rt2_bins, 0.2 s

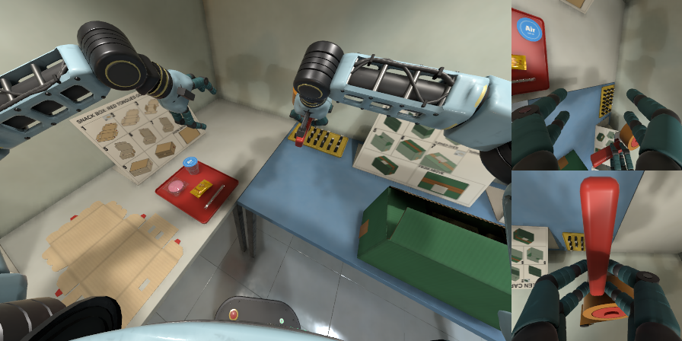R 601 -107 306, 64 -19 -75, 31 95 3, 15, tips 19 -15 129, 19 16 130, -19 16 131, -19 -16 130. L 556 199 342, 67 -24 -71, 66 -24 71, 81, tips 19 48 131, 19 -48 131, -19 -49 131, -19 49 131. Base. Head 6 49. Camera 133 9 581, 65 6 -75, 10 -100 0

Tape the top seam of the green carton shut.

0 123 105 160 119 103 138 254 128 128 128 128 128 128 128 128 128 128 128 128 128 128 128 128 128 128 71 128 128 128 128 128 128 128 128 128 128 128 128 128 128 128 128 128
